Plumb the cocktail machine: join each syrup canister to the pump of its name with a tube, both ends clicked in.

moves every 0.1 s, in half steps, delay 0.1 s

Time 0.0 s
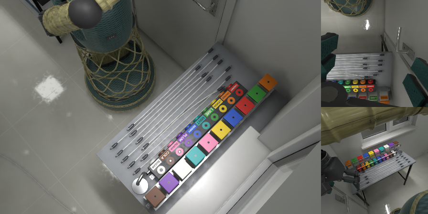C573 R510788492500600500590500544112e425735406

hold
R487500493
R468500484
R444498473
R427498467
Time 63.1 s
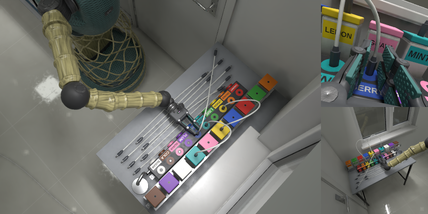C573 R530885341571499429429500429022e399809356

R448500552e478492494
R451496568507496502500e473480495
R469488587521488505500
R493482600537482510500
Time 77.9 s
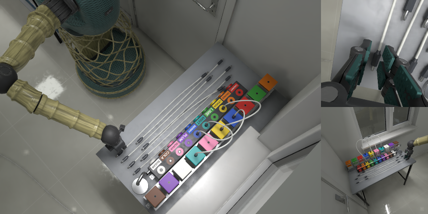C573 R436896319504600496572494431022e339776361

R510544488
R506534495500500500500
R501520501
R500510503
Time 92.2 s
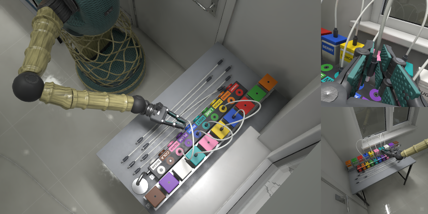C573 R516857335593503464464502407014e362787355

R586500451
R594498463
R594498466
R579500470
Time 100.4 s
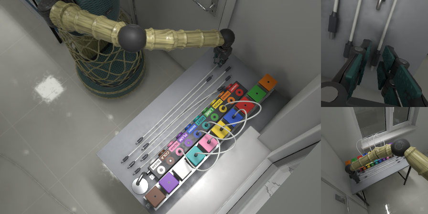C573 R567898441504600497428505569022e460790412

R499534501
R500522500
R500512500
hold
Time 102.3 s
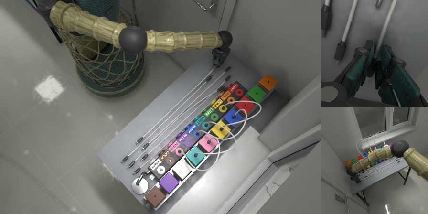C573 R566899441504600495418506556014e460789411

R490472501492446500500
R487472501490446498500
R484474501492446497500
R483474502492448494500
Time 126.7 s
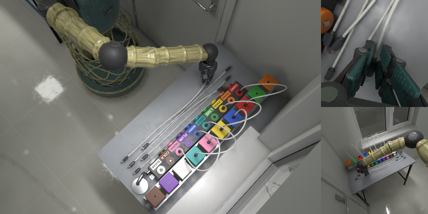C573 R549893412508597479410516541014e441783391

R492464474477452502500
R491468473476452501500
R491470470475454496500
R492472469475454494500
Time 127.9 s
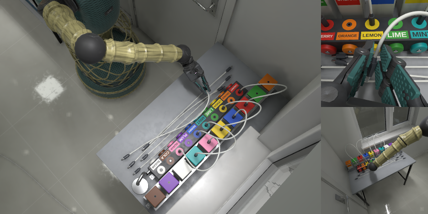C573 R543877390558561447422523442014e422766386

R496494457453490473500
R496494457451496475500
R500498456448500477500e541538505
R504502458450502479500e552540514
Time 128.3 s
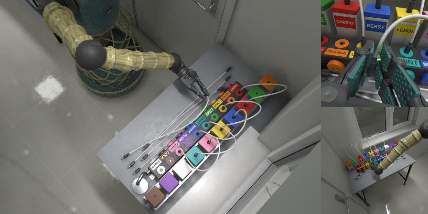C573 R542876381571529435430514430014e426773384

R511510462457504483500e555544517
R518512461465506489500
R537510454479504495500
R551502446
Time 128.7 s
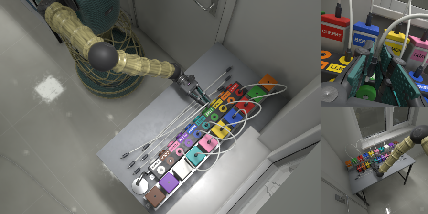C573 R545878372571502430430501429014e436782387

R550500448e511518500
R538500461e510512502
R520498481e506508500
R507498493e500502500
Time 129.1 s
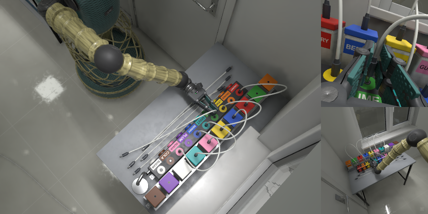C573 R555878363571501429429500429014e438786387

hold
hold
hold
hold
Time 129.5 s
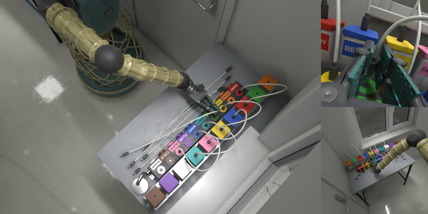C573 R555878362571501429429500429014e437786387

R497506500499500499500
R496512498497500500500
R497518497497500500500
R499518499
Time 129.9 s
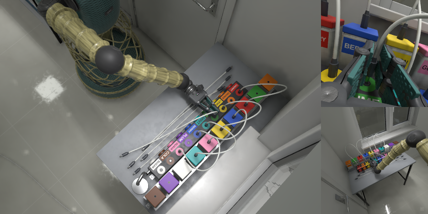C573 R555881362571500429429499429014e438787387

R499520501
R500522500501500501500
R501528501503500503500
R503536500504500504500
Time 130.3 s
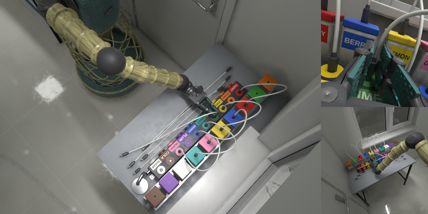C573 R554883362571500429429499429014e439791386

R500536500505500506500e507512502
R501542499
R501542499
R500530500
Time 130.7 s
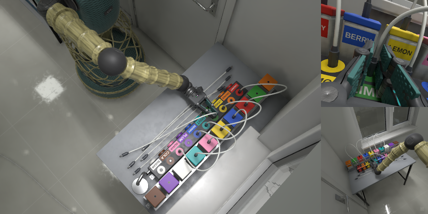C573 R555885362570499429429500430014e440792386

R500514500504498504500
R500498503501498501500
R500494503
hold
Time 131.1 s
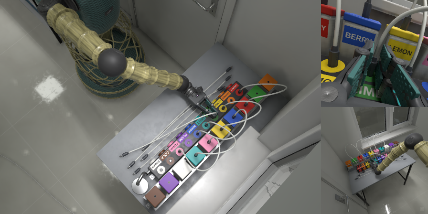C573 R555885362571500429429500429014e439791386

hold
R499498501
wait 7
R499498501500500500510
R499496501500500500508
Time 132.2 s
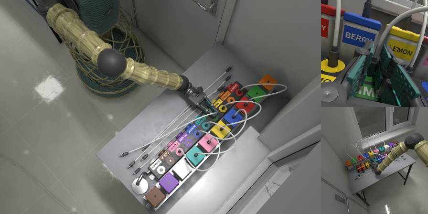C573 R555885362571500430430500429014e439791386

R498494504
hold
hold
hold
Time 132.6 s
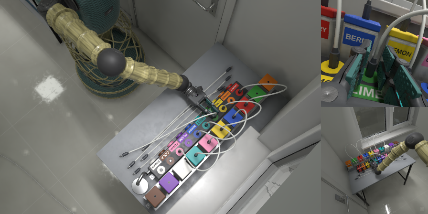C573 R554884362571500430430500429022e439791386

R496500504
R484500515
R471498530
R453498547e494482503
R439498555498502504500e491472505
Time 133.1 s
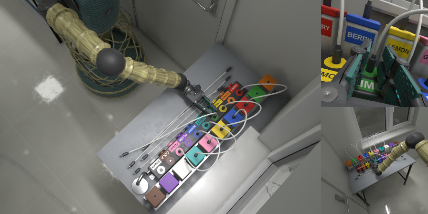C573 R550884367571500430430500429022e438788386

R424496542500506517500e479452506
R413492519501510533500e464430509
R405490493503514544500e454418510
R404492478506516550500e447416511
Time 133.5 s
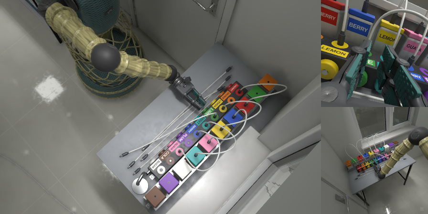C573 R533883373567511426427488432022e431775387

R406494465510516551500e440416512
R408494458514516553500
R408492455517514553500
R409494454521510552500
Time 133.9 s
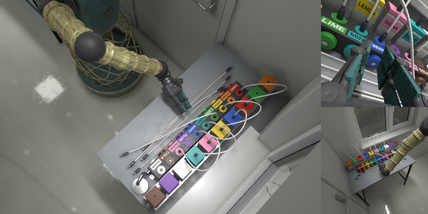C573 R513882366549539422429466438022e418758390

R409496451525504550500e430430516
R411498449531500548500
R414498449534494545500
R418498451534486539500
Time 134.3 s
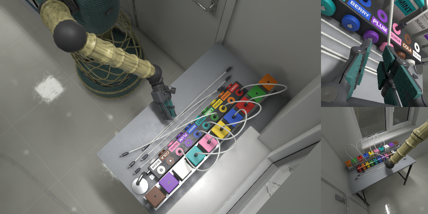C573 R494881355529567431442455432022e403745392

R428498456530482532500e446460513
R437498460526480525500e460470513
R446498463523478522500e448488491
R444500462522476520500e419510458
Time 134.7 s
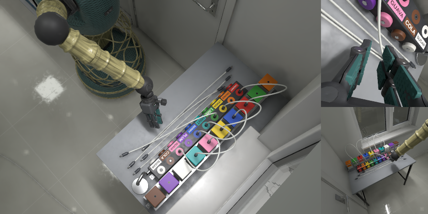C573 R479881346520584450463460416022e391739393

R442502459521474519500
R439504456521470516500
R439504456521466516500
R435506454519464518500
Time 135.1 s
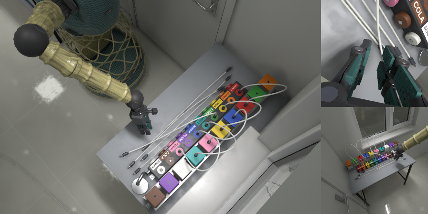C573 R466881337517593468485470406022e367749378

R431512447519458520500
R428518441519454520500
R430530437518452519500
R439538439514452517500
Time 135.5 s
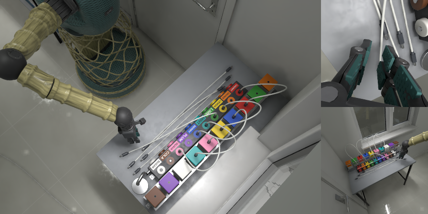C573 R451884325510599487519485403022e347767365

R463546455509458516500
R488544476505466511500
R500526492501480507500
R500508500500494503500
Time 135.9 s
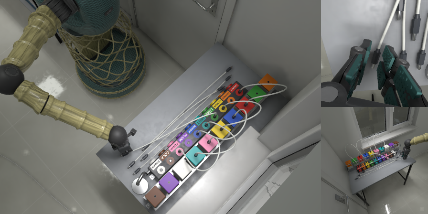C573 R444894317503600496546495412022e346777360

hold
R500498500
R501502499
R504520493500504500500
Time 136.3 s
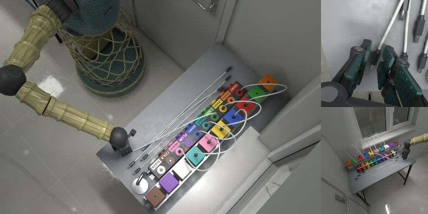C573 R444894316502600496547495412022e347777360

R507538487499508501500e530510494
R507544490e529512492
R504534499e516512493
R499520501e507508496
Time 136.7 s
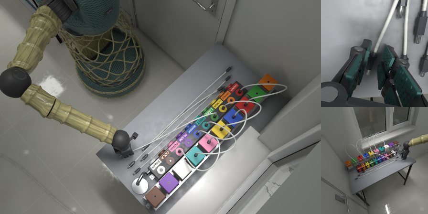C573 R445902314501600495544495410022e352780358

R500510500
hold
R501502501
R499500501500502500478
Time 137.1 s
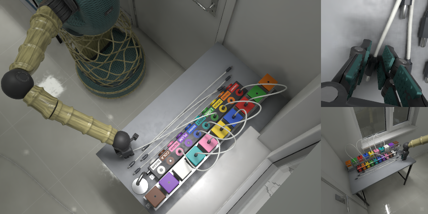C573 R445904314502600495544495410022e352780358

hold
hold
R501498501
hold
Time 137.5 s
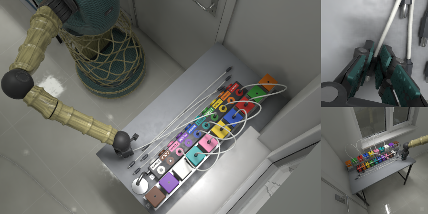C573 R445904314502600495543495410014e352780358

hold
hold
R510472510
R525444523499500499500
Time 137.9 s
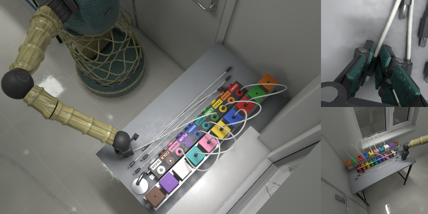C573 R447901315502600495543495410014e352779358

R550430544492504491500
R570434560485512481500e516438532
R584440569479516475500
R590448572478518471500
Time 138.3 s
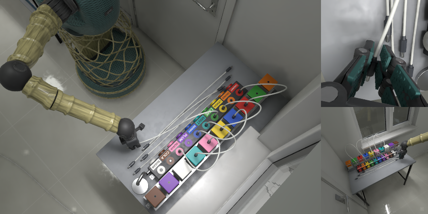C573 R460889326513598485535481408014e356766365

R589456570478516468500
R587464569478516468500
R582468566481514471500e583430562
R579472563482514473500e546476525
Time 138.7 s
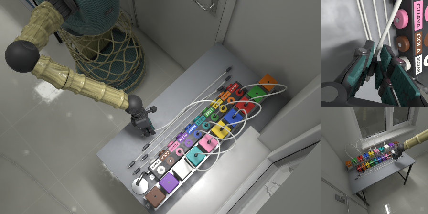C573 R478881341531589467518460410014e371750377

R580474562482514470500e505532476
R585474560483514467500e507552461
R593470563481514463500e531546471
R601468572481516463500e554544479
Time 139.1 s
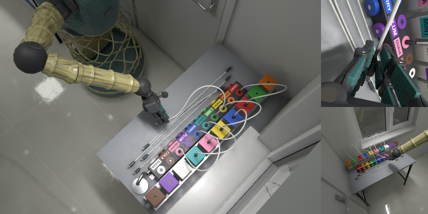C573 R496875354545575452498447415014e376757373

R601468575483516461500e570544486
R599472569486516459500e582544494
R597476568486516459500
R599476569488516459500
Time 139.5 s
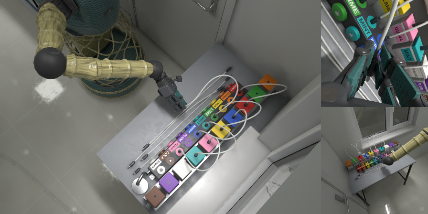C573 R518869370558554439473442423014e394765372

R600478571490516460500
R600478568491518459500
R600480568494518459500
R601482567495518460500
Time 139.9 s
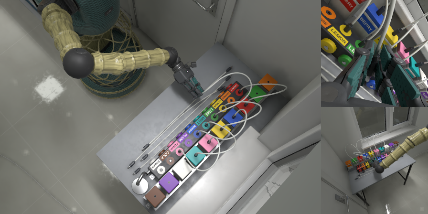C573 R539864385563533429448450431014e417775378

R601482567497520462500
R600482565498520460500
R600484562500520462500
R602484561501522460500e610560578
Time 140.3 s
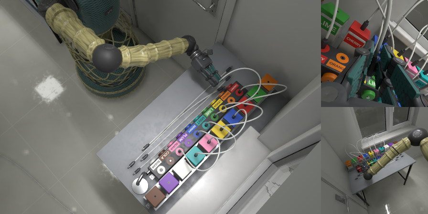C573 R561860400559515420427468440014e441787390

R604486561502524462500
R607486558502524465500
R609490545502522468500e591582590
R608492524502520473500e577588584
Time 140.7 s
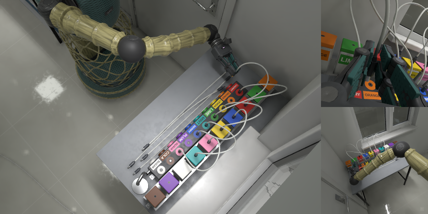C573 R584857412546503411412491454014e463802409

R596496491501514480500
R572498448500506489500
R548500416500500497500
R538500401
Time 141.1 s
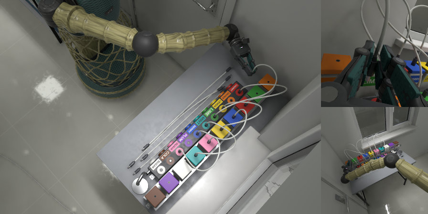C573 R600856404540499408408501460014e471814419

R535502406
R530502424
R518502447
R506500472
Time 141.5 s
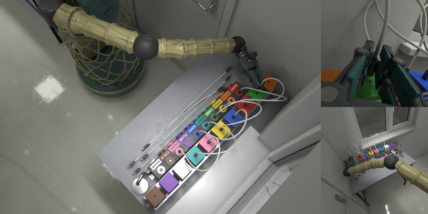C573 R607857389541499409409500459014e471819418

hold
hold
hold
hold
hold
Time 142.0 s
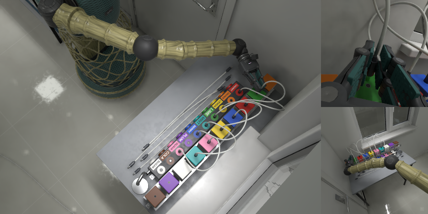C573 R607857388541500409409500459014e471819418

R500498497
hold
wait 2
R496508498
R492516497501500499500
